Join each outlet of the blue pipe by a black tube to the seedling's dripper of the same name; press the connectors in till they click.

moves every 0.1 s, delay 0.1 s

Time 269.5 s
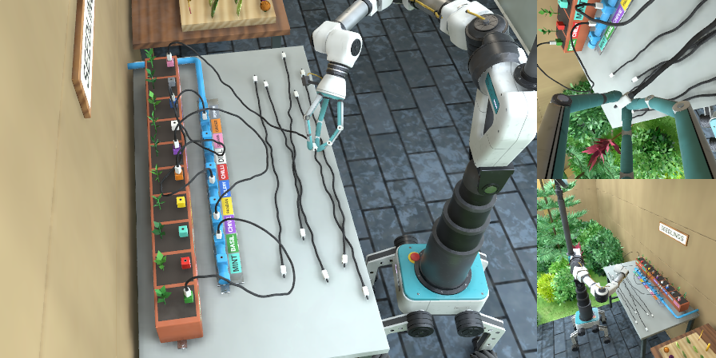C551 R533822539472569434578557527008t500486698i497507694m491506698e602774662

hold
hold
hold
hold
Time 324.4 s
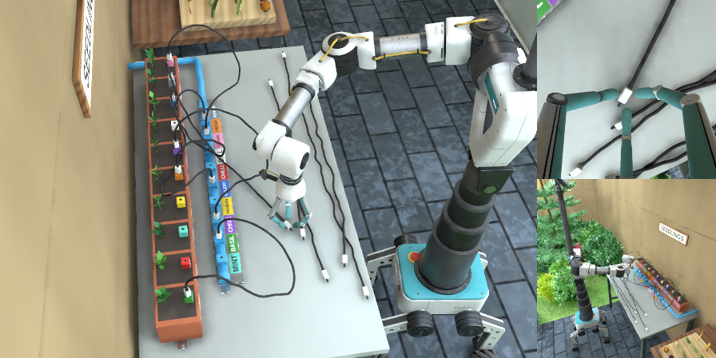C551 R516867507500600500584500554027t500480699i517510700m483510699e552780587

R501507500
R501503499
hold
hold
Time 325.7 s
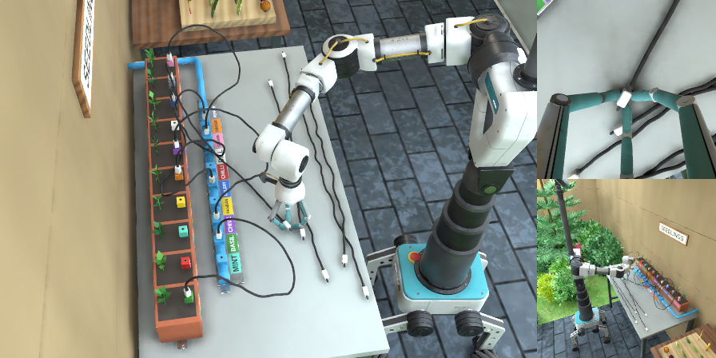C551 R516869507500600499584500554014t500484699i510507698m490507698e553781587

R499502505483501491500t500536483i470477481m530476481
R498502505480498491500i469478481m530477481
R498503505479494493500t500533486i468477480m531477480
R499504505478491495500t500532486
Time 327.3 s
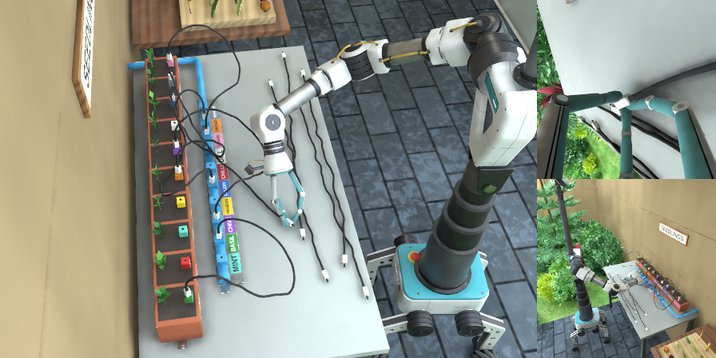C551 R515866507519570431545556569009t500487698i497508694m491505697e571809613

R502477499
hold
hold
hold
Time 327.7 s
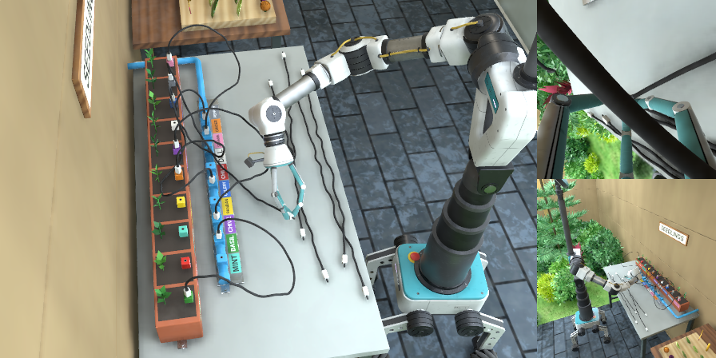C551 R516859507519570431545557569009t500487698i497508694m491505697e570805615

hold
hold
hold
hold
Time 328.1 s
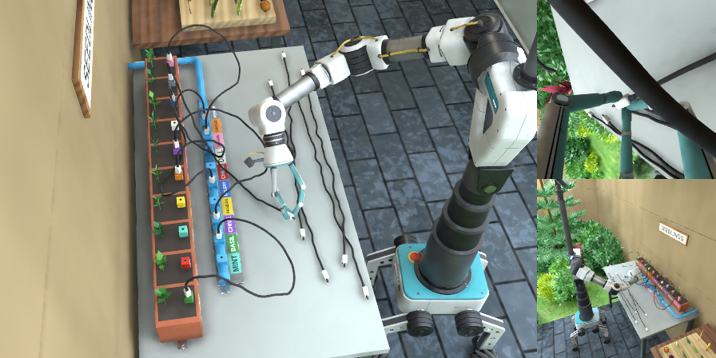C551 R516859507519569431545557569009t500487698i497508694m491505697e570805615

hold
hold
hold
hold
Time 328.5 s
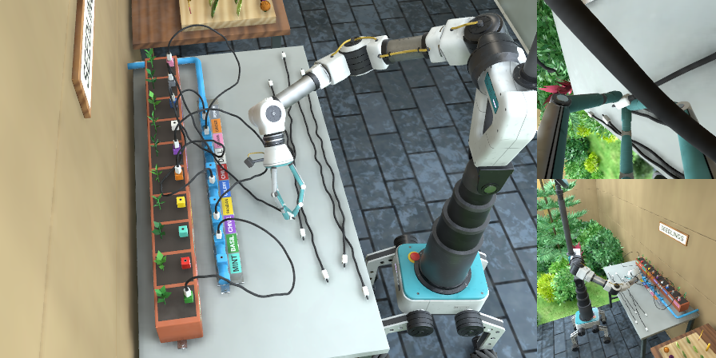C551 R516859507519569431545557569009t500487698i497508694m491505697e570805615

hold
R501494499
R501487500
R502476501
R504469503
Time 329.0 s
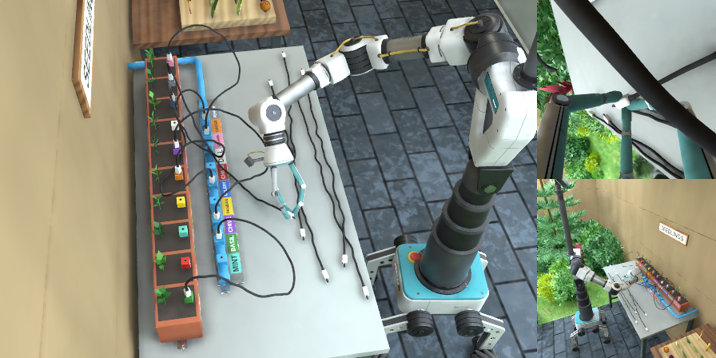C551 R516858507520569431545557569009t500487698i497508694m491505697e569805616

R509463508500501500500
R515462515500502500500
R522464521500503500500
R524467524500503500500
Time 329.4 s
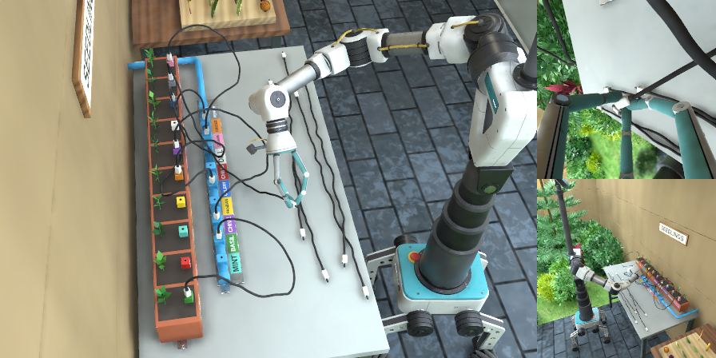C551 R518846510518569430545557569009t500487698i497508694m491505697e570800621

R521474520500503500500
R516482514
R509490507
R505496502500500499500
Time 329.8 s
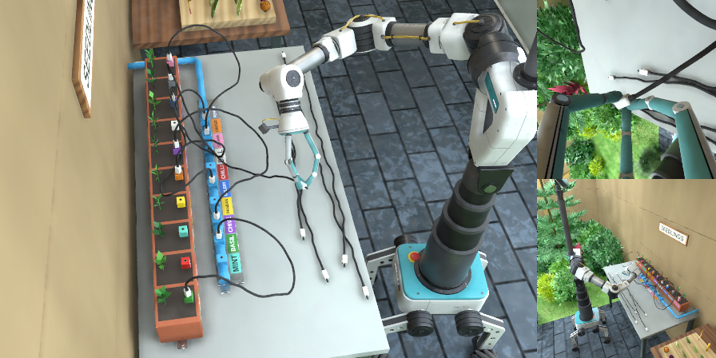C551 R524837517515570430548557567009t500487698i497508694m491505697e575796632

hold
hold
R501499499
hold
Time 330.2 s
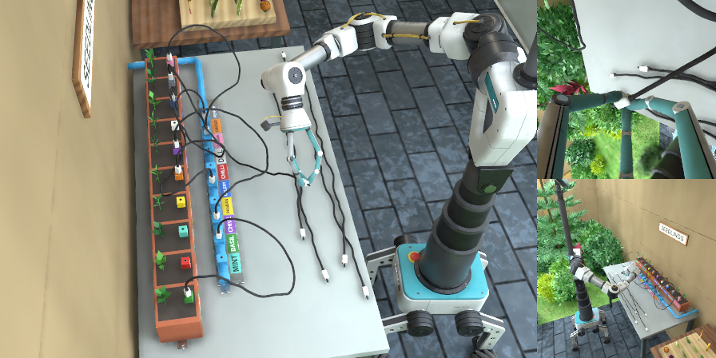C551 R526835518516569430548557567009t500487698i497508694m491505697e576796633

hold
hold
hold
hold
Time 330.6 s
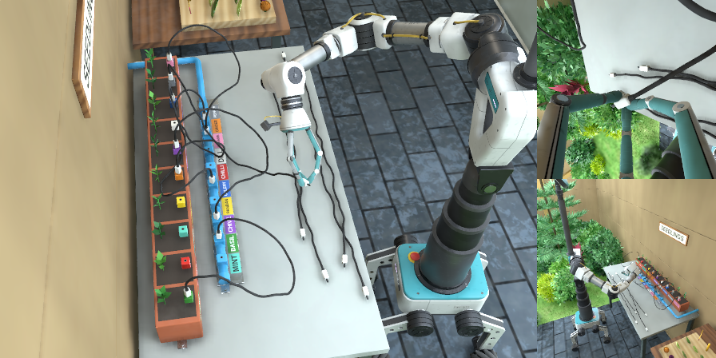C551 R526835518516569430548557567009t500487698i497508694m491505697e576796633

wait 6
R501499505501500502500
R502498513503499504500
R503495526505499507500
R505494538507498509500
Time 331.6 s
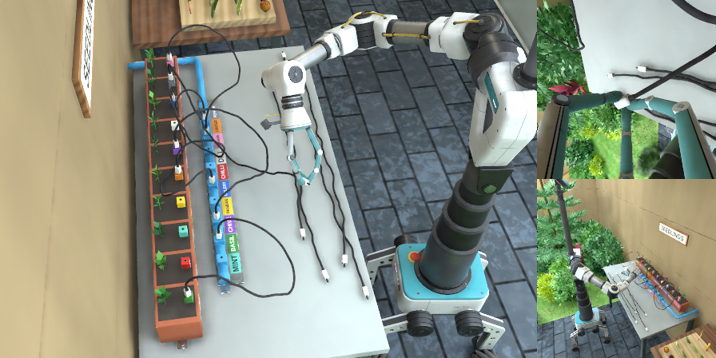C551 R526835520515570431547557568009t500487698i497508694m491505697e576795634

R506493550509497512500
R507492558510496514500
R507491562511496516500
R507491563512496516500
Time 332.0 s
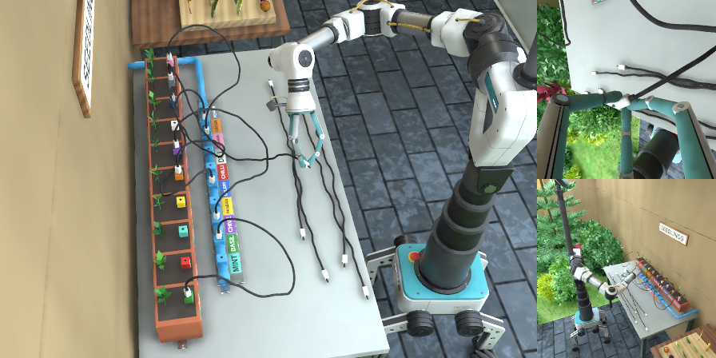C551 R526834534508577437539556573009t500487698i497508694m491505697e583789645

R506491563512496516500
R503490564512496516500
R498490565512496516500e540475530
R493489565513496517500
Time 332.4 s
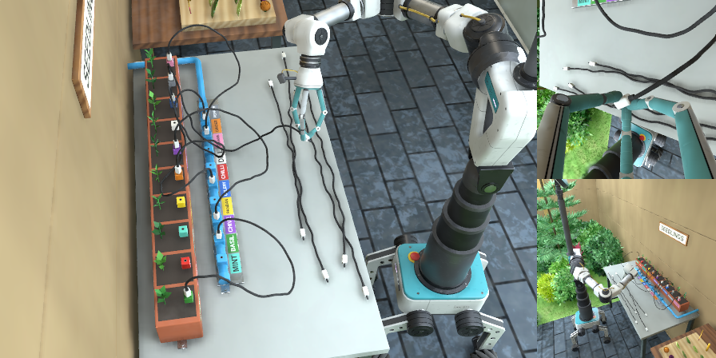C551 R527831561492586449523551583009t500487698i497508694m491505697e597781658

R485487566514496517500
R480486566514496518500
R476485567514496518500
R475486568514496519500
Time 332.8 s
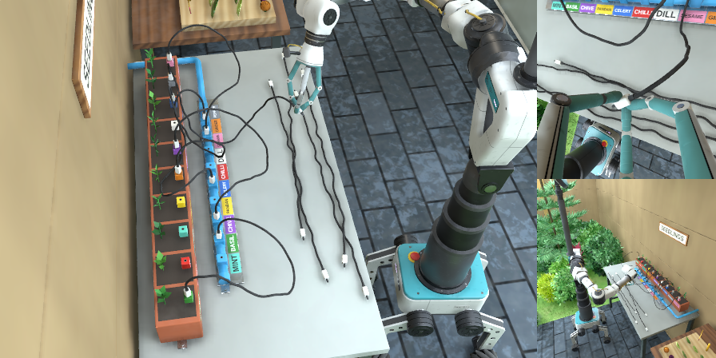C551 R521827585476589462509541591009t500487698i497508694m491505697e609773666

R475486568514496519500
R475486567514496519500
R473487564514496518500
R470489559514496519500
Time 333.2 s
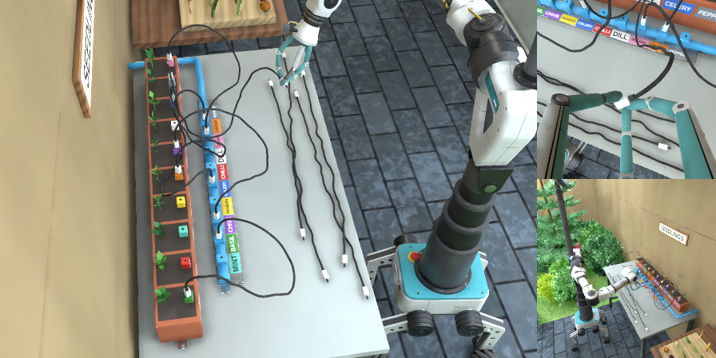C551 R511823611457587475496526596009t500487698i497508694m491505697e620769670

R464495545513496519500
R458501530513496519500
R448508510513496518500
R441514495514496518500e470516490
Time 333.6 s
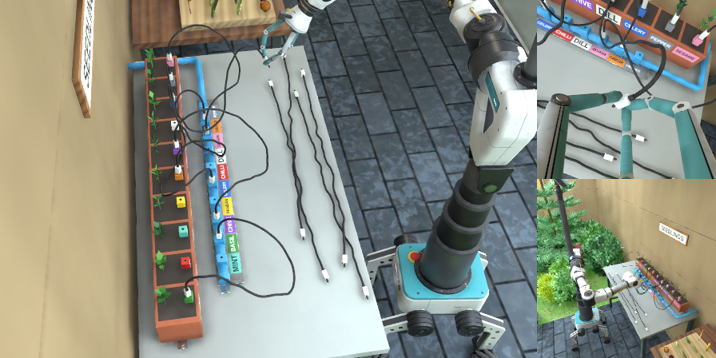C551 R497820629440578485487509599009t500487698i497508694m491505697e624767672

R436518484513496518500
R435519479513496519500
R437521478512496518500
R442523480512497517500
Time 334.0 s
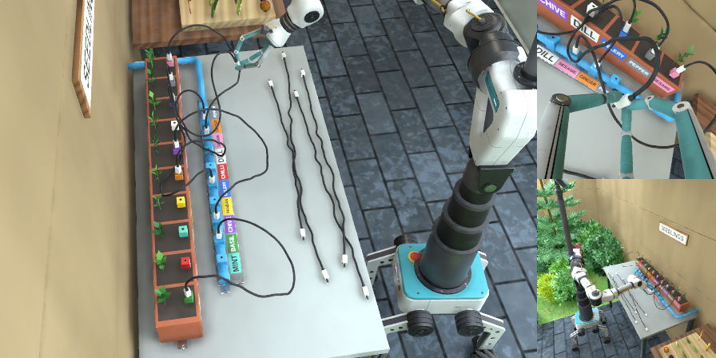C551 R474825627425565493482489598009t500487698i497508694m491505697e611774667

R452525484511497515500
R463528487509498513500
R475531492507498511500
R483532495506499509500
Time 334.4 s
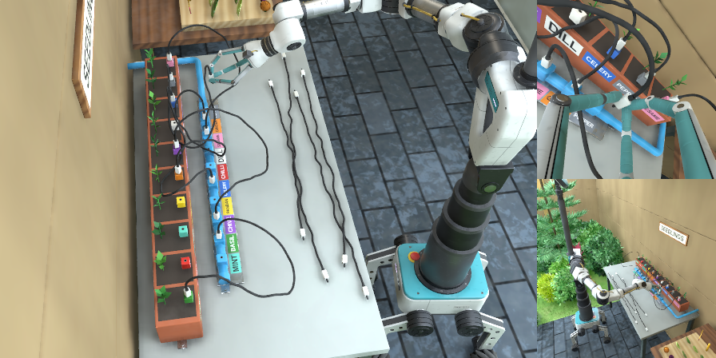C551 R455833622414551497481473594009t500487698i497508694m491505697e599783659

R489530498505499508500
R492527498504499506500t500533486i475476482m538478478
R494520498503499505500
R496514499
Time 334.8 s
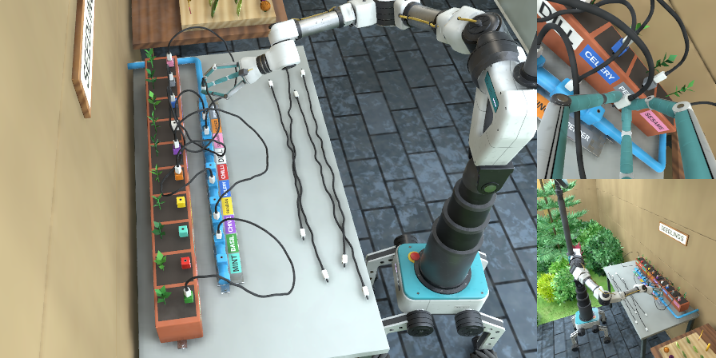C551 R449844621409542498482465592009t500487698i497508694m491505697e596792654

R499507498501500502500t500533485
R501502499
hold
hold
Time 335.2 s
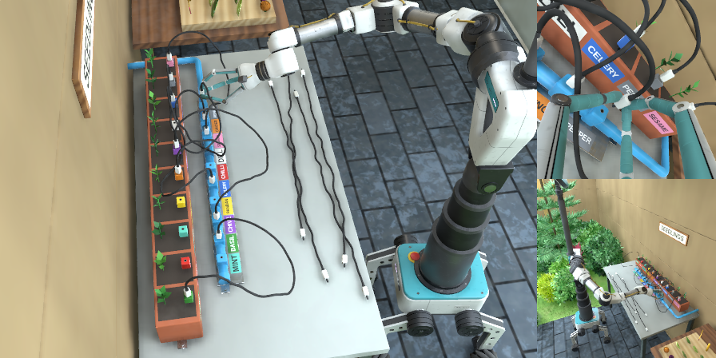C551 R447847621408540499483463591009t500487698i497508695m491505697e596795652

hold
Rm539478477
R501498499
hold
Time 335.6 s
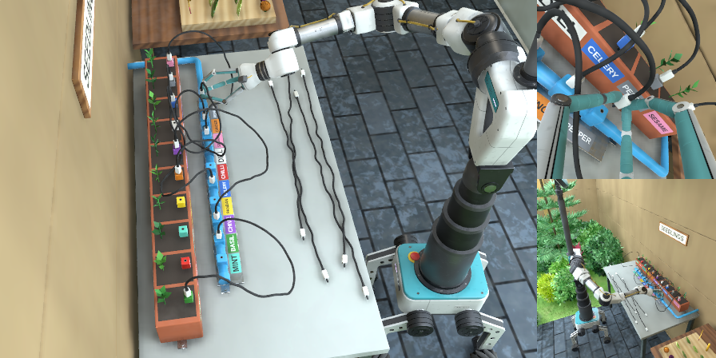C551 R447847621408540499483463591009t500487698i496508694m491505697e596795652

hold
hold
hold
hold
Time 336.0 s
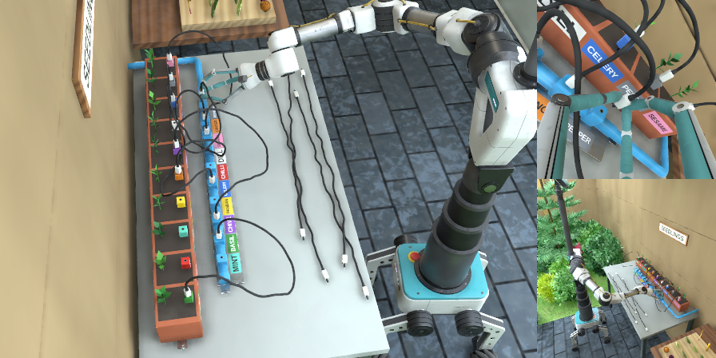C551 R447847621408540499483463591009t500487698i496508694m491505697e596795652

hold
hold
hold
hold
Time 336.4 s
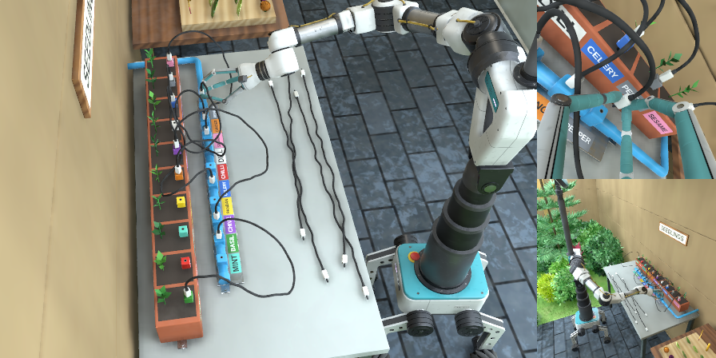C551 R447847621408540499483463591009t500487698i496508694m491505697e596795652

R501506498499500500500
R502513497
R502516497499500500500
R502513498
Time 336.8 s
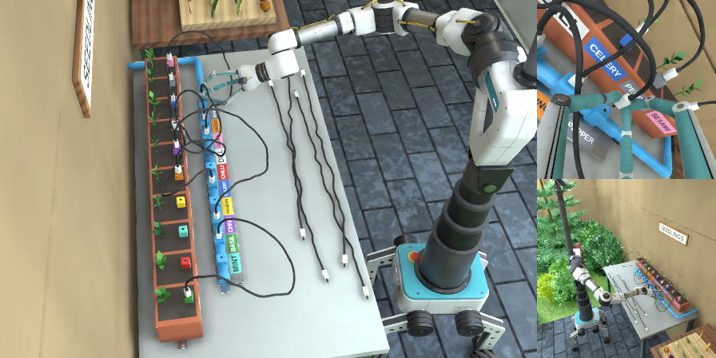C551 R447850621408540498483464592009t500487698i496508694m491505697e596796652

R501510499
R501507499
R501506499
R501506499
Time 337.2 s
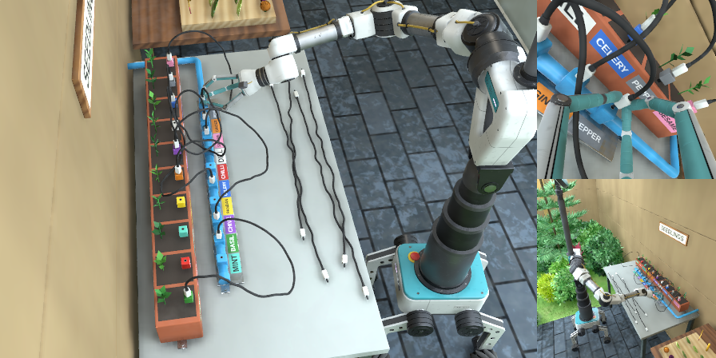C551 R447854621408540498483464592009t500487698i496508694m491505697e596798651

R502506499
R502507499
hold
R501506499
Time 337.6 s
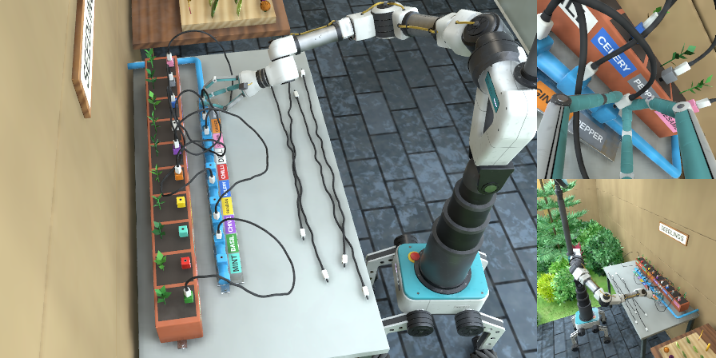C551 R447855621408539498483464592009t500487697i497508694m492506697e596799650

hold
hold
R502506499500500501500t500538482i469472476m544473471
R502509499499500502500t500547475i460467466m553468460
